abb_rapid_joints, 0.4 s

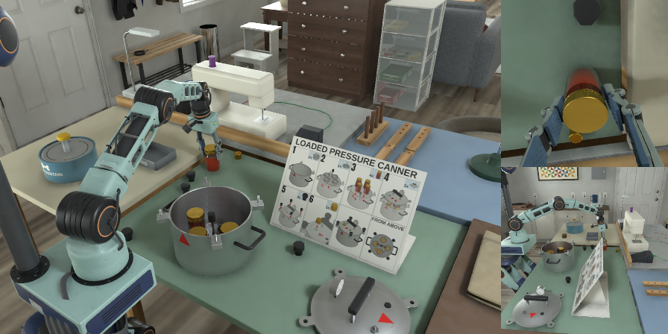R joints -14 63 11 49 -14 59 18, 719 213 836, 18 1 -98, -11 99 -1, 57. Torso joints 298. Base. Camera -410 -775 1692, 69 49 -53, 56 -83 -4
MoveAbsJ [-13.7,62.9,10.8,49.1,-13.9,59.1,17.9], vmax, fine, tool0;
g_MoveTo 56.9;
Set_torso [297.9];
Set_base [0.0,0.0,0.0];

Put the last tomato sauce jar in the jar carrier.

MoveAbsJ [-11.2,53.5,11.1,60.3,-13.3,57.2,17.2], vmax, fine, tool0;
g_MoveTo 45.6;
Set_base [-0.1,0.0,0.0];
